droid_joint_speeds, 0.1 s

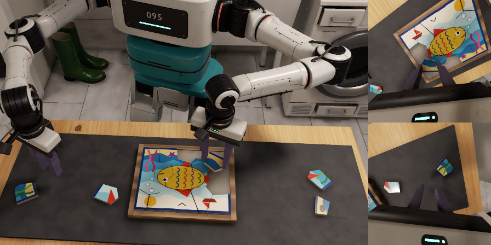R joints 91 14 -79 53 -96 100 49, 599 -128 75, 0 0 -100, -19 -98 0, 38. L joints 102 59 -94 110 -82 94 46, 428 280 77, 1 1 -100, -9 -100 -1, 49. Torso joints 356. Base. Camera 1000 393 916, -61 -22 -76, -33 94 0

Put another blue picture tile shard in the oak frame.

[0.00, 0.00, 0.00, 0.01, 0.00, 0.00, 0.01, 0.71, -0.05, -0.41, 0.01, 0.22, 0.00, -0.13, 1.71, 0.69, 0.000, 0.000, 0.000, 0.00]
